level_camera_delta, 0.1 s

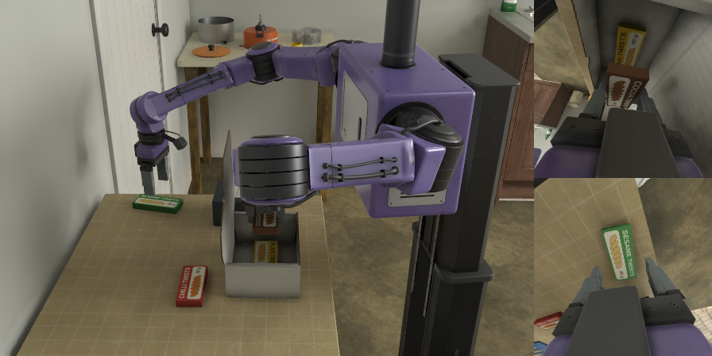R -296 745 1427, 0 100 0, 25 0 97, 78. L -5 677 1142, 1 88 47, -100 0 3, 54. Base. Camera 816, 0 46 89, 100 0 0

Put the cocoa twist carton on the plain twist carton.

R500500500500500500500 L499518500500500500498 B500500500
